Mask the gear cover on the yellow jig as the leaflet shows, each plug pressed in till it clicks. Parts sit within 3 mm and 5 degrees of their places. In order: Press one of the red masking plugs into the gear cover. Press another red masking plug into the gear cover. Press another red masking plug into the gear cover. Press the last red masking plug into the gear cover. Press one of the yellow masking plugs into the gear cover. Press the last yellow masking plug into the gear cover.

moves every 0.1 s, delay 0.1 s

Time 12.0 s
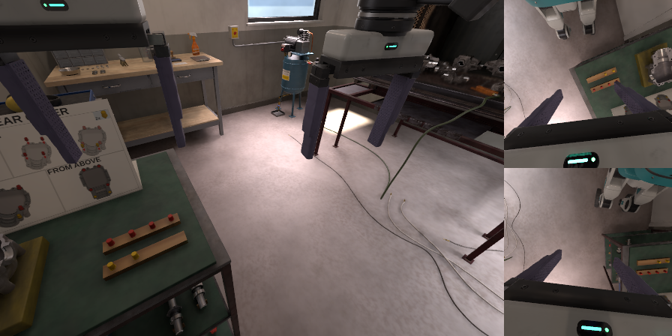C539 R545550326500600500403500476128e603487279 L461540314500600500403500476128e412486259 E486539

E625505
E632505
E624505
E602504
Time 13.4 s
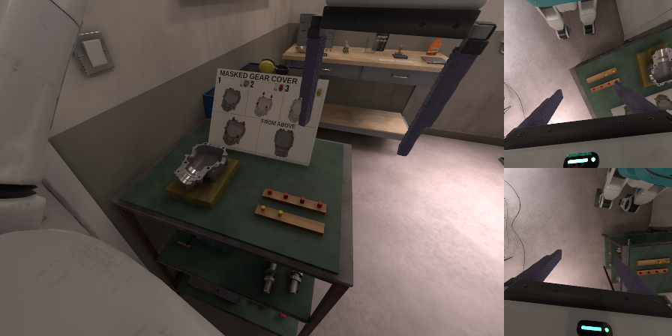C541 R602549262500600500417500556128e606486187 L537540317500600500417500556128e463486316 E534541

L489522521500492500460
L486530528500491500460
L484535531500492500460
L484537531500492500475e484515513
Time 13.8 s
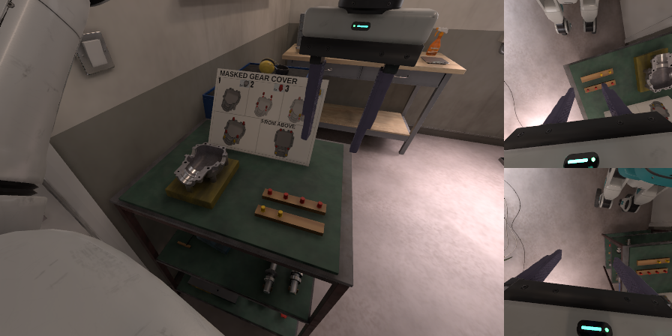C541 R602549262500600500417500556128e606486187 L532549325500600500411500546057e458490321 E534541

L484538531500492500500e485514511
L485538530500492500500
L485540529500492500500
L486541528501492500500
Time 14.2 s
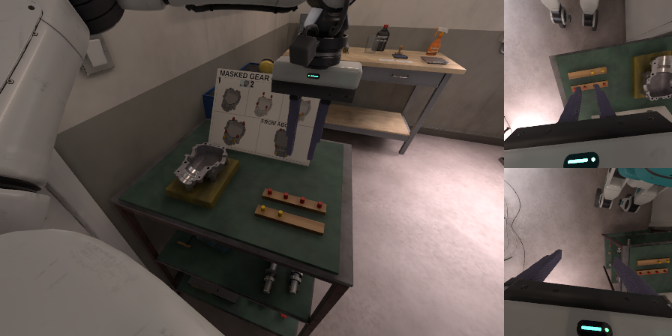C541 R602549262500600500417500556128e606486187 L525566339500600500406500535032e451497326 E534541

L486542526501492500500
L487543525500492500500e494517508
L488544523500492500500
L490545521501492500500
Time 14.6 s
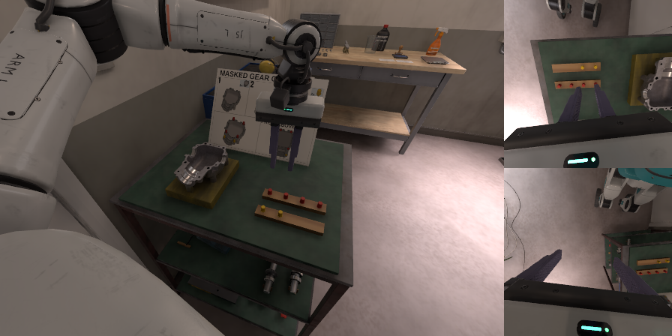C541 R602549262500600500417500556128e606486187 L519585350500600500403500523032e448506331 E534541

L492546516501492500500
L494543512500492500500
L496533507500492500500
L499522503501493499500e498514504
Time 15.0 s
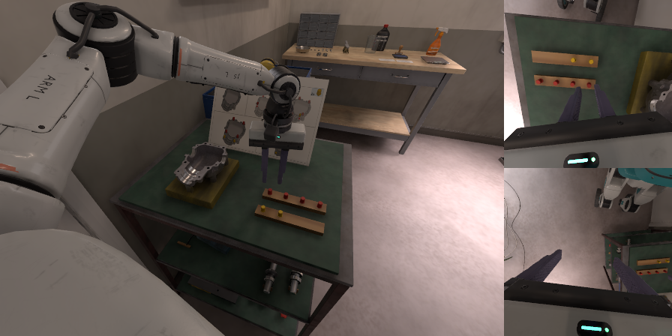C541 R602549262500600500417500556128e606486187 L515605358499600499401499511032e448515335 E534541

L500511501501496499500e497510503
Le499504501
hold
hold
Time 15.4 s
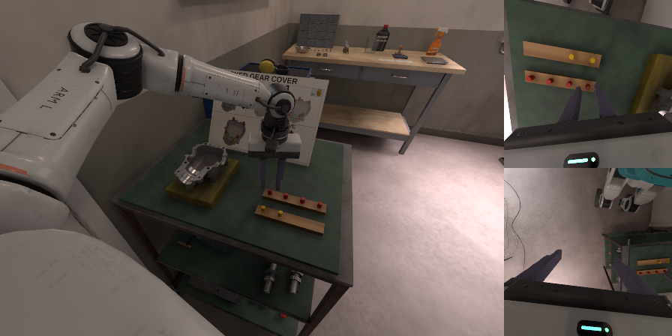C541 R602549262500600500417500556128e606486187 L515611359500600500400500504032e448519336 E534541

hold
hold
L500505500
L500511500
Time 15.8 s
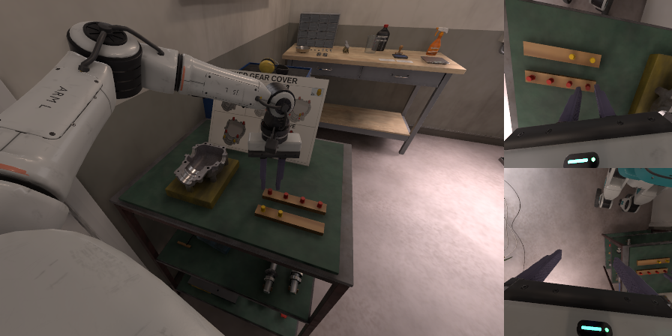C541 R602549262500600500417500556128e606486187 L515611359500600500400500504032e447519336 E534541

L500513500
L500511500
L500507500
L500504500
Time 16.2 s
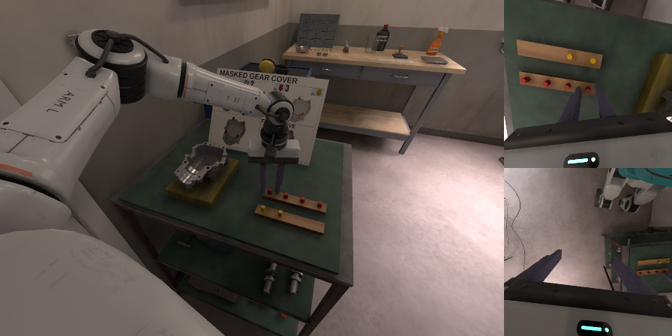C541 R602549262500600500417500556128e606486187 L515616359500600500400500504032e448521336 E534541

hold
hold
L500500500500500500468
hold
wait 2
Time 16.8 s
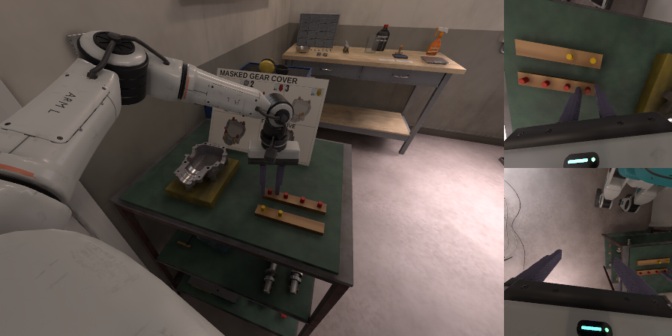C541 R602549262500600500417500556128e606486187 L515617359500600500400500504031e448522336 E534541

hold
hold
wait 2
L500492500
L499483500
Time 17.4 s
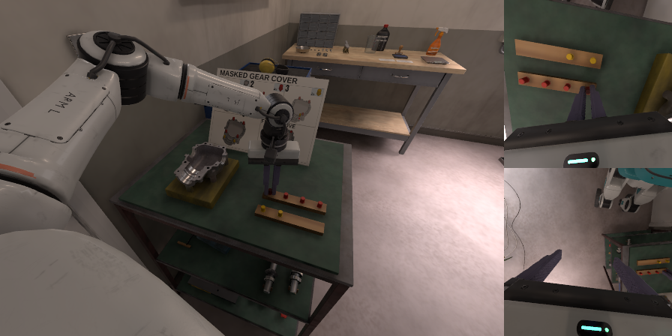C541 R602549262500600500417500556128e606486187 L515616359500600500400500504011e448522336 E534541

L496470502
L491460507
L482458514
L473462520
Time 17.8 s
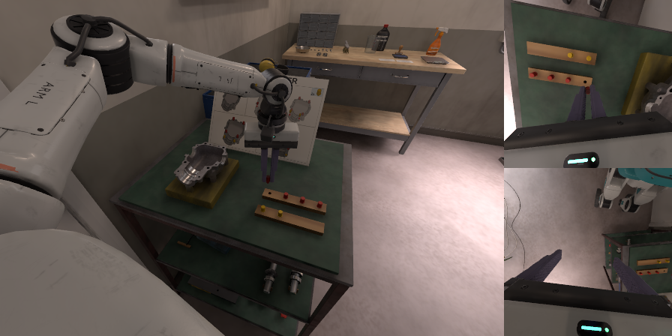C541 R602549262500600500417500556128e606486187 L512602361501600500400501504011e444517335 E534541

L467468524e478489494
L463474527
L460480529
L458486531
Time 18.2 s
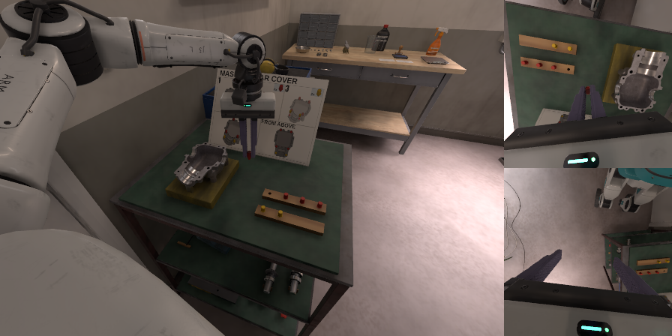C541 R602549262500600500417500556128e606486187 L497588372501600500400501504011e434513333 E534541

L457490532
L457493532
L457498532e492503499
L458503532
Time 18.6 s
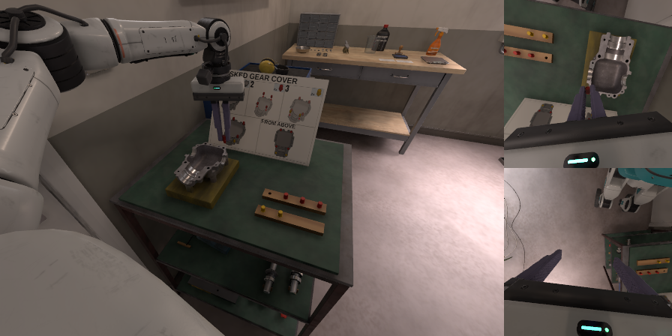C541 R602549262500600500417500556128e606486187 L478584386501600500400501504011e426516331 E534541

L461509529
L467514524e498514503
L480515515e498515503
L492514506e499509502
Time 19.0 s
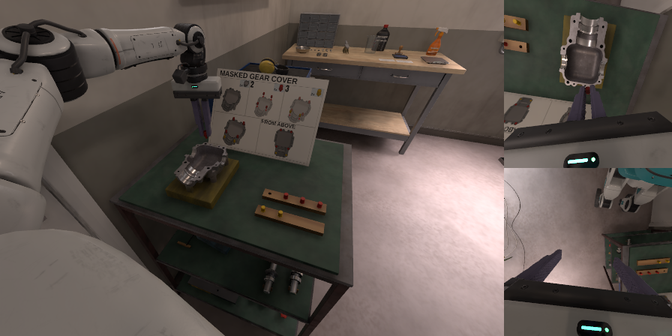C541 R602549262500600500417500556128e606486187 L462589398500600499400500504011e425520332 E534541

L499508502
hold
hold
hold
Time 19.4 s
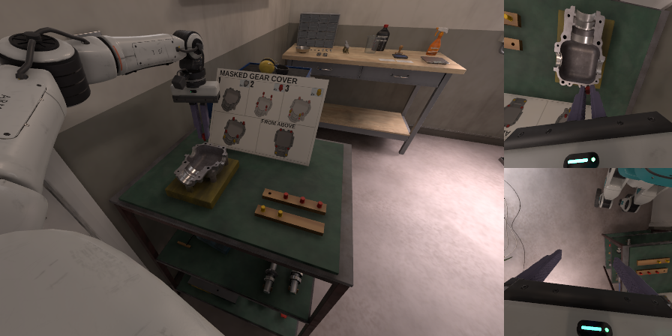C541 R602549262500600500417500556128e606486187 L461592399500600500400500504011e425522333 E534541

L500504500
L500508500
L500509500
L500508500
L500508500
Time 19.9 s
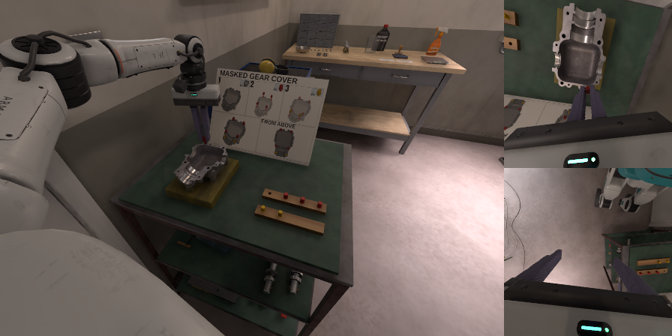C541 R602549262500600500417500556128e606486187 L461594399500600500400500504011e425523333 E534541

L500510500
L500513500
L500513500
L500510500
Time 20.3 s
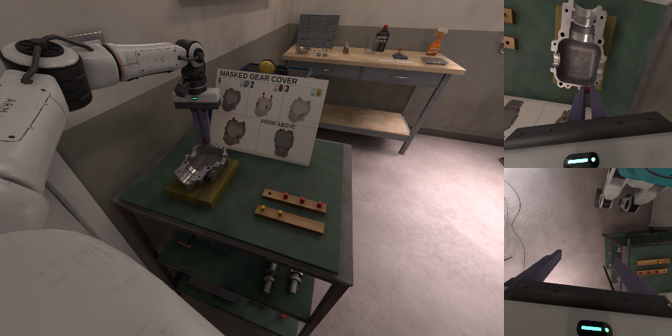C541 R602549262500600500417500556128e606486188 L461596399500600501400500504011e425524334 E534541

L500503500
L500501500
L500499500
L500498500
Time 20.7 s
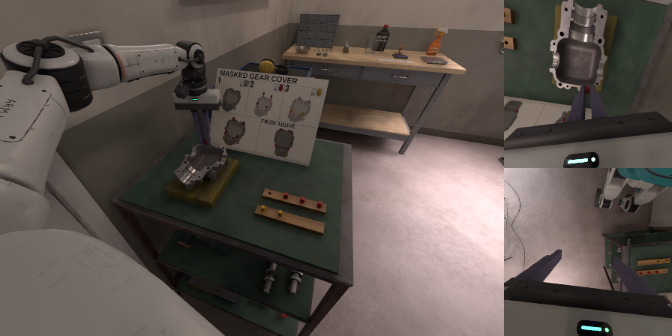C541 R602549262500600500417500556128e606486187 L461597399500600500400500504011e425524333 E534541

hold
hold
L500499500500499500521
hold
hold
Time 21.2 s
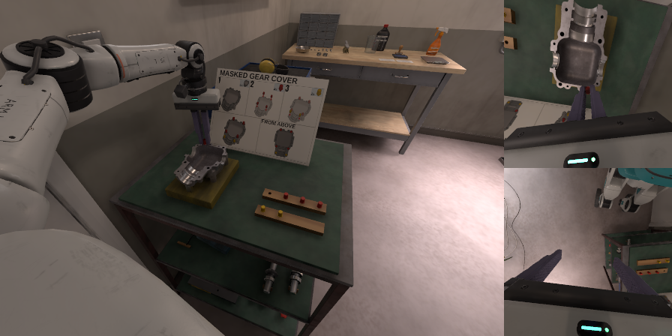C541 R602549262500600500417500556128e606486187 L461597399500600500400500503011e425524333 E534541

hold
hold
L500500500
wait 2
L500492500
L501484499
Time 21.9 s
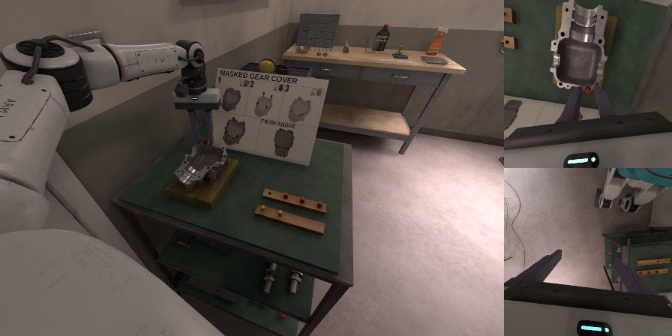C541 R602549262500600500417500556128e606486187 L461597399500600500400500503032e425524333 E534541

L508479495
L517479488
L528483481
L537489475
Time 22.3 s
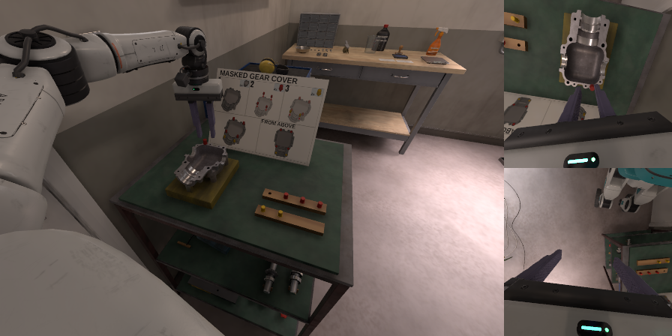C541 R602549262500600500417500556128e606486187 L465588396500600500400500503032e425521332 E534541

L543495471e508490500
L544499470e512490501
L543502471
L542505471
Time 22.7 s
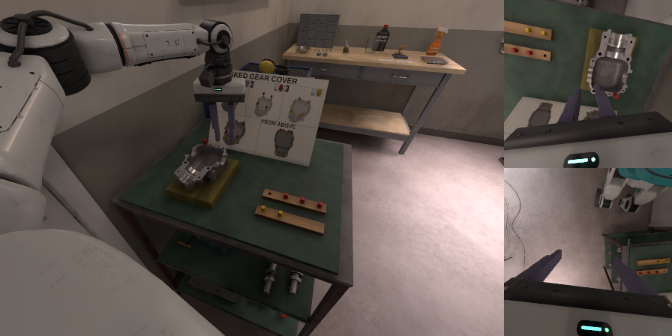C541 R602549262500600500417500556128e606486187 L483586384500600501400500503032e428517332 E534541

L543507471
L543510471
L542513472
L541516473e527497502
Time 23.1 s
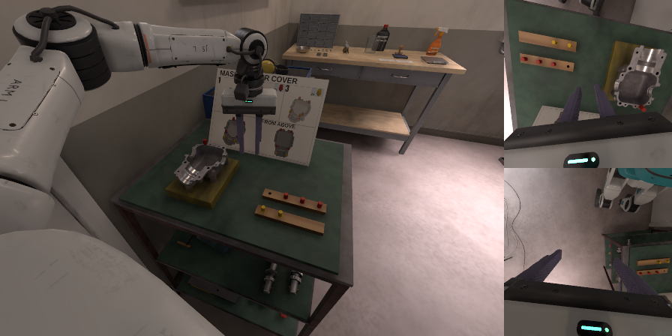C541 R602549262500600500417500556128e606486187 L502589371500600500400500503032e437516334 E534541

L540520474e529500502
L538523475
L532530478
L525534483
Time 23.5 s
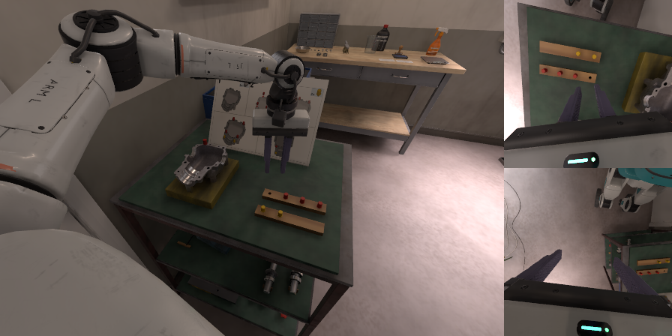C541 R602549262500600500417500556128e606486187 L519597359500600500400500503032e450516335 E534541

L514529491
L506521497
L502511499
L500503500
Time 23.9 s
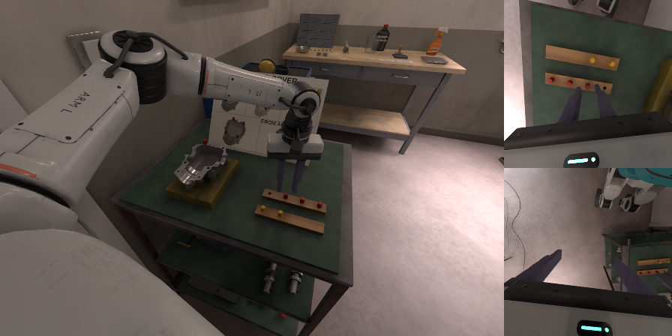C541 R602549262500600500417500556128e606486187 L527610354500600500400500503032e457522336 E534541

hold
hold
L500506500
L500512500
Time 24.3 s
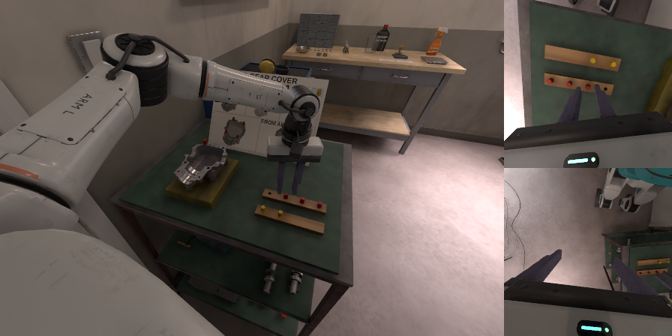C541 R602549262500600500417500556128e606486187 L527611354500600500400500503032e457522336 E534541

L500513500
L500510500
L500507500
L500504500
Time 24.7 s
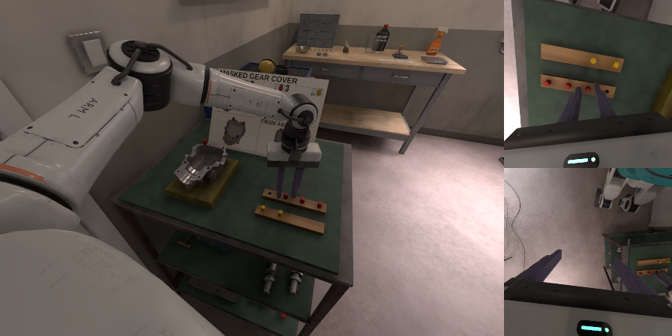C541 R602549262500600500417500556128e606486187 L527616354500600500400500503032e458525336 E534541

hold
hold
L500500500500500500468
hold
hold
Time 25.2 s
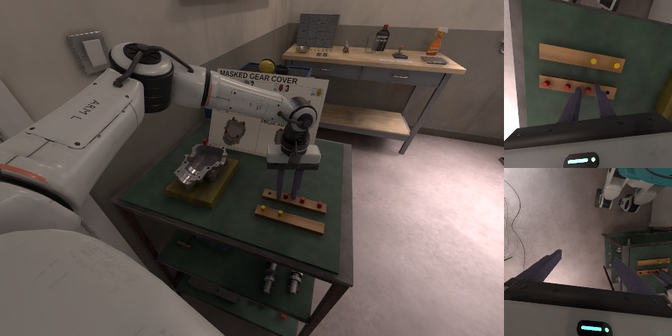C541 R602549262500600500417500556128e606486187 L527617354500600500400500503032e458525336 E534541

hold
hold
hold
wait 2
L500493500
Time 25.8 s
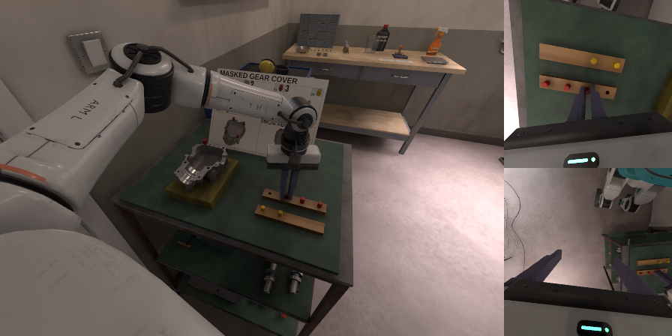C541 R602549262500600500417500556128e606486187 L527617354500600500400500503011e458525336 E534541

L499484501
L497471503e495485498
L493462505e492481497
L485459511e485482497
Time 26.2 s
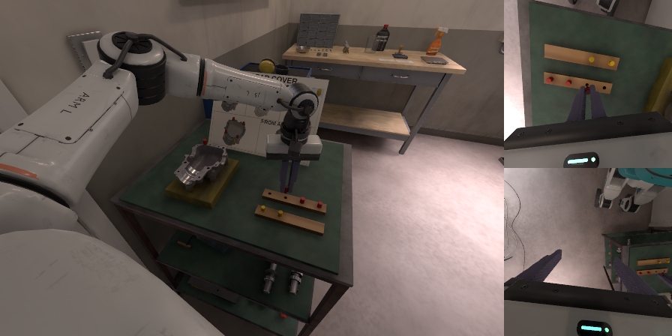C541 R602549262500600500417500556128e606486187 L526607355500600500400500503011e456522336 E534541

L476462517e479485497
L470467523
L465473526
L463479528
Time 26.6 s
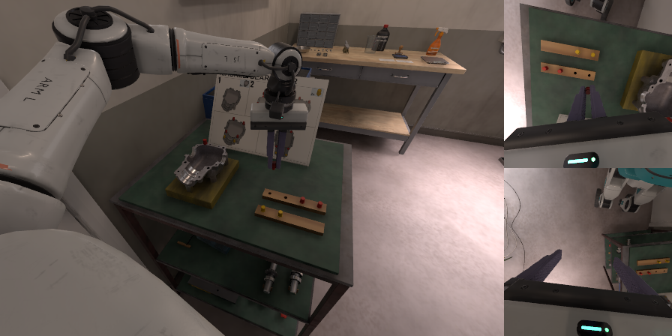C541 R602549262500600500417500556128e606486187 L515591364501600500400501503011e447515335 E534541

L461484530
L460489531
L460493531e483501498
L459498531e485502498
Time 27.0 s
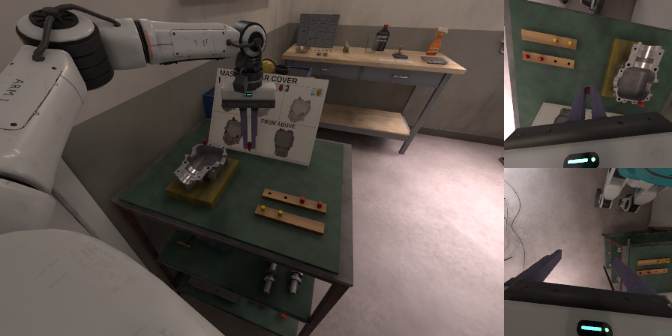C541 R602549262500600500417500556128e606486187 L497585377501600499400501503011e437515334 E534541

L460503531e488505499
L464510528
L470514523
L481515514
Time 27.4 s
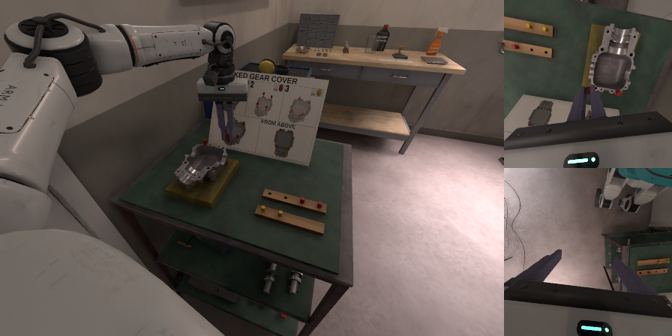C541 R602549262500600500417500556128e606486187 L480587390500600499400500503011e431518333 E534541

L493513506
L499508501
hold
L500500500
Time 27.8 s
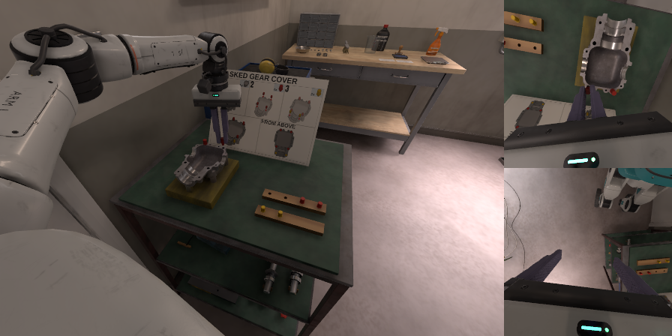C541 R602549262500600500417500556128e606486187 L477592392500600500400500503011e430521334 E534541

hold
L500501500
L500504500500501500500
L500507501
